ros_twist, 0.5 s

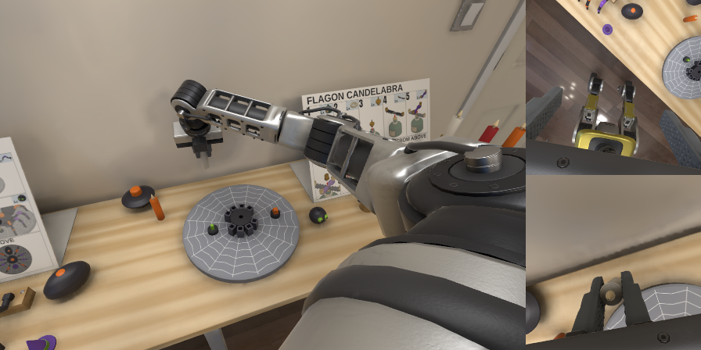R 592 -367 914, 34 -23 -91, -57 -82 0, 19. L 399 64 1299, 0 0 -100, 0 -100 0, 110. Base. Head -48 41. Camera 96 -63 1319, 50 -56 -66, -74 -67 0

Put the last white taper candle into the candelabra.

right_twist: {linear: {x: -0.177, y: -0.099, z: 0.097}, angular: {x: 0.00, y: 0.01, z: -0.77}}
right_gripper: {position: 0.013}
left_twist: {linear: {x: 0.000, y: 0.000, z: 0.000}, angular: {x: 0.00, y: 0.00, z: 0.00}}
left_gripper: {position: 0.110}
cmd_vel: {linear: {x: 0.000, y: 0.000}, angular: {z: 0.000}}
head: {pan: 0.00, tilt: 0.00}
